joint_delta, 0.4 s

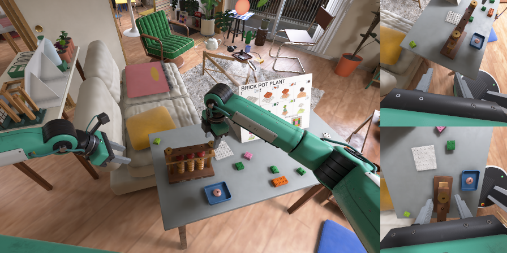R joints 60 16 -68 87 -119 100 121, 596 -18 979, -1 1 -100, -85 -53 0, 50. L joints 55 80 -77 129 -107 43 -2, 469 283 1011, 35 -45 -82, -79 -62 0, 49. Torso joints 759. Base. Head 7 47. Camera 135 12 1550, 67 8 -73, 12 -99 0

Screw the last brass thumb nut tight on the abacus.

R514570507561571438167510 B500500500 E499500
